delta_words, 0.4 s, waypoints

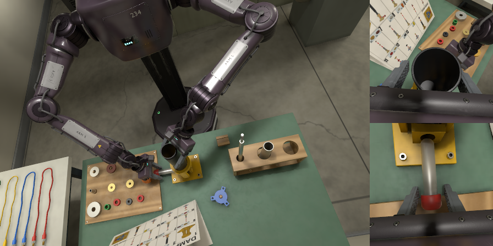R -344 1011 201, 42 90 -12, 16 -20 -97, 45. L -225 780 212, -55 67 -50, -68 0 73, 80. Base. Camera 1745, -19 89 40, 98 21 0

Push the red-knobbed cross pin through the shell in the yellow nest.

R right 21 down 3 away 2 tipaway 1 ccw 2 tipright 8 L right 0
